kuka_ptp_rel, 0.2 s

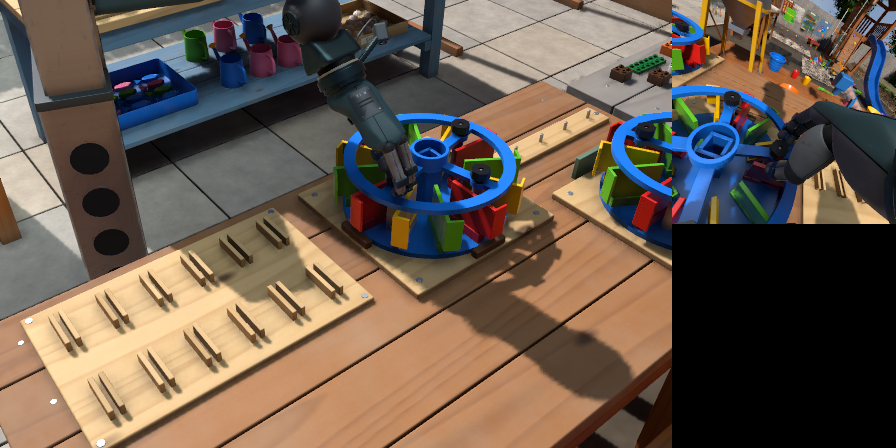R joints 66 44 122 -26 24, 298 -459 106, 26 2 -97, 9 -100 0, 40, tips 14 20 124, 21 75 125, 4 74 125. Torso joints 724. Base. Camera -47 -1188 680, 26 73 -64, 94 -33 0

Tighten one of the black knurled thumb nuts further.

PTP_REL {A1 -0.39, A2 -3.97, A3 0.52, A4 3.39, A5 -2.16}
GRIP(38.2)
SET_middle({middle_x 0.1, middle_y -0.2, middle_z 0.9})
